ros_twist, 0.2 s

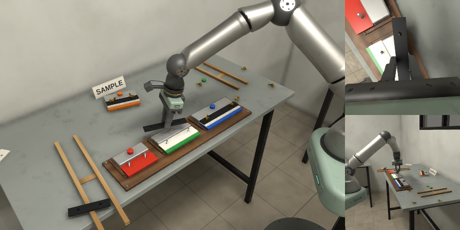R 648 -20 83, 18 9 -98, 48 -88 1, 25. Camera 481 813 768, 13 -78 -61, -99 -17 0

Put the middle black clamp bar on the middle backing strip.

twist: {linear: {x: -0.138, y: 0.030, z: 0.002}, angular: {x: 0.00, y: 0.02, z: 1.09}}
gripper: {position: 0.015}
